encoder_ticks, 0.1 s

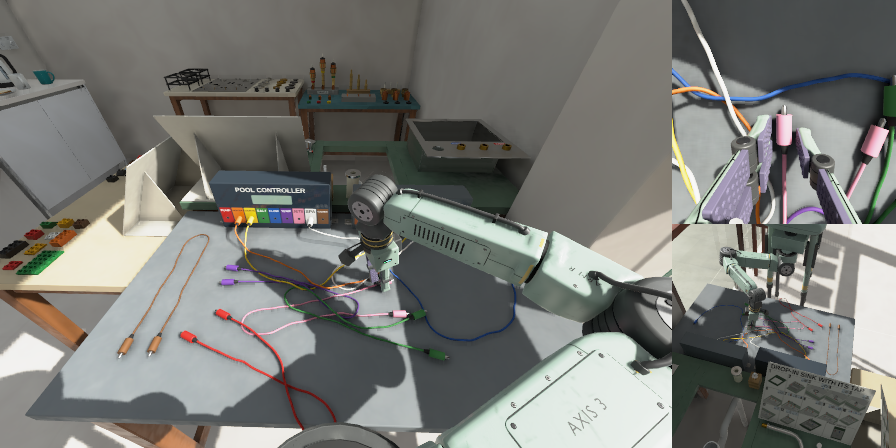R joints 71 101 -85 123 93 -94 123, 638 -100 22, 7 -18 -98, -94 -34 -1, 24. Torso joints 595. Base. Camera 241 2 516, 78 2 -63, 2 -100 0
2853,3198,1084,3450,3102,978,3443,24,595,0,0,2048

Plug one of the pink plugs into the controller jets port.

2850,3196,1082,3453,3101,978,3447,24,596,0,0,2048
